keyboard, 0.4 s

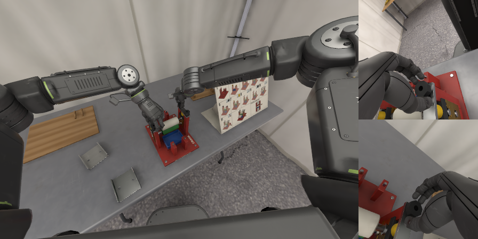R 6 399 432, 0 100 -1, -31 1 95, 31, tips 12 17 104, 20 61 105, 5 61 105, -8 34 55, -17 33 50. L -102 399 300, 0 100 0, -81 0 59, 31, tips 13 -17 104, 20 -61 105, 5 -61 105, -9 -34 55, -18 -34 49. Base. Camera 1329, 0 77 64, 100 0 0

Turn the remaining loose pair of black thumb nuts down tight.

R> s1 q28 x1 L> w1 q42 x1 little 0 1 0
